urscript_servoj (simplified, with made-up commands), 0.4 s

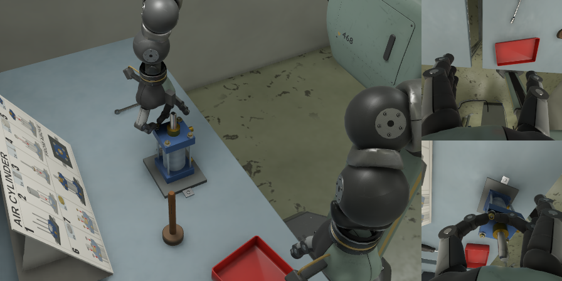R joints 113 32 -121 99 -69 16 -50, 549 -195 156, 0 0 -100, -91 -42 0, 8, tips 0 -14 129, 23 81 144, 0 12 131, -23 85 142. L joints -33 139 32 91 -77 39 -147, 537 401 340, 0 0 -100, 0 -100 0, 126, tips 0 76 145, 23 -74 147, 0 -74 147, -23 -74 147. Torso joints 817. Base. Camera 866 606 996, -35 -60 -72, -88 47 4
right: servoj([1.9639, 0.5616, -2.1106, 1.7271, -1.2005, 0.2768, -0.8769])
right: rq_move(239)
right: set_thumb([0.000, -0.014, 0.129])
right: set_index([0.023, 0.081, 0.144])
right: set_middle([0.000, 0.012, 0.131])
right: set_ring([-0.023, 0.085, 0.142])
left: servoj([-0.5783, 2.4184, 0.5637, 1.5814, -1.3454, 0.6760, -2.5730])
left: rq_move(0)
left: set_thumb([0.000, 0.076, 0.145])
left: set_index([0.023, -0.074, 0.147])
left: set_middle([0.000, -0.074, 0.147])
left: set_ring([-0.023, -0.074, 0.147])
set_torso([0.817])
set_base([0.000, 0.000, 0.0000])

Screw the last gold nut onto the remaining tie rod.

right: servoj([2.0204, 0.5365, -2.1983, 1.7415, -1.1238, 0.3163, -1.6134])
right: rq_move(237)
right: set_thumb([0.000, -0.015, 0.129])
right: set_index([0.023, 0.095, 0.136])
right: set_ring([-0.023, 0.097, 0.135])
left: servoj([-0.5776, 2.4191, 0.5634, 1.5805, -1.3461, 0.6770, -2.5739])
set_base([0.000, 0.000, 0.0005])
